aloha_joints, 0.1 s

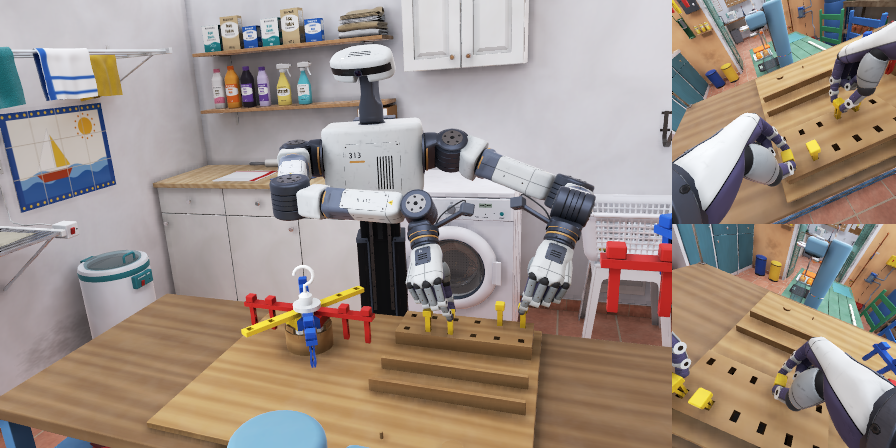R joints 84 -4 -91 68 46 -71 102, 639 171 88, 8 33 -94, 97 -26 -1, 5, tips 15 32 124, 16 61 126, 6 43 71, -10 40 63, -21 39 57. L joints 53 58 -44 86 86 -63 7, 618 320 88, -9 -33 -94, -97 26 0, 5, tips 15 -33 125, 17 -61 126, 6 -44 71, -10 -40 63, -21 -39 57. Torso joints 717. Base. Camera 1635 104 570, -95 -14 -28, -12 99 -8
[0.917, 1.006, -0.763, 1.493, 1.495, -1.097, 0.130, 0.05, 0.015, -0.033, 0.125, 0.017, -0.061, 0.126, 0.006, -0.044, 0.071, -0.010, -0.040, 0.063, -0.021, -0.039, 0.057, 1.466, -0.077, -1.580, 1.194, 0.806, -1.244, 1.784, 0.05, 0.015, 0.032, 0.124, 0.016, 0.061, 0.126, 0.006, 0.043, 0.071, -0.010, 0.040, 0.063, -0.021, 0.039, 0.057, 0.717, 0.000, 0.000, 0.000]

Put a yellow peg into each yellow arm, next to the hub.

[0.960, 1.010, -0.752, 1.504, 1.498, -1.144, 0.154, 0.00, 0.017, -0.048, 0.120, 0.018, -0.047, 0.121, 0.006, -0.044, 0.068, -0.010, -0.040, 0.061, -0.020, -0.040, 0.055, 1.502, -0.071, -1.545, 1.209, 0.835, -1.282, 1.761, 0.00, 0.016, 0.048, 0.119, 0.018, 0.046, 0.121, 0.006, 0.043, 0.068, -0.010, 0.040, 0.060, -0.020, 0.040, 0.055, 0.718, 0.000, 0.000, 0.000]
